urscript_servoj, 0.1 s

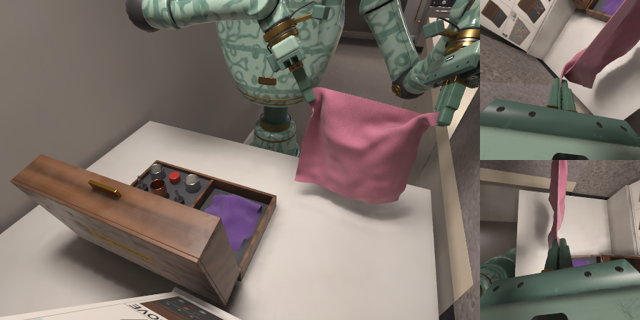R joints 86 5 -85 100 -135 75 158, 405 158 311, 24 53 -81, 95 6 32, 2. L joints 12 30 28 128 92 -124 -28, 434 399 309, 70 -16 -70, -71 -31 -63, 2. Torso joints 458. Base. Camera 951 203 584, -71 -28 -64, -32 94 -5
servoj([1.5043, 0.0915, -1.4870, 1.7457, -2.3491, 1.3169, 2.7524]) # right
rq_move(251) # right
servoj([0.2078, 0.5209, 0.4830, 2.2262, 1.6117, -2.1705, -0.4864]) # left
rq_move(251) # left
set_torso([0.458])
set_base([0.000, 0.000, 0.0000])

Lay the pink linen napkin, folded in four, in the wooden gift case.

servoj([1.4994, 0.1083, -1.4848, 1.7608, -2.3505, 1.3129, 2.7519]) # right
rq_move(255) # right
servoj([0.2086, 0.5213, 0.4821, 2.2262, 1.6107, -2.1712, -0.4859]) # left
rq_move(255) # left
set_base([0.000, 0.000, 0.0002])
